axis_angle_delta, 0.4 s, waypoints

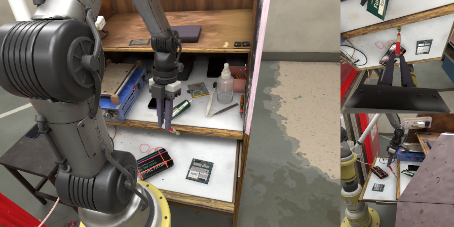R 203 224 123, -23 -12 -97, 46 -89 0, 15. Camera 26 -240 598, 30 69 -66, 86 -49 -12

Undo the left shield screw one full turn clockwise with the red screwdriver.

position: 5.1 2.6 2.0; rotation: 0.46 -0.89 0.00 14.9; gripper: 0.0
